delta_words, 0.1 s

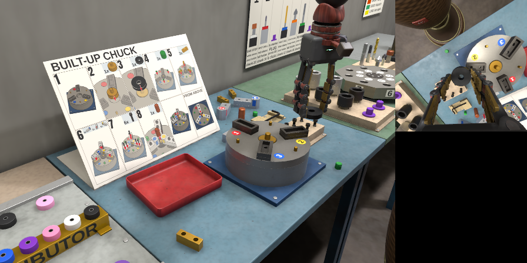R 295 348 798, 1 100 1, -96 1 -29, 55. Camera 507, 0 47 88, 100 -1 0

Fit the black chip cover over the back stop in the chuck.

R left 60 up 5 near 21 tipnear 1 cw 1 tipleft 1 close 6
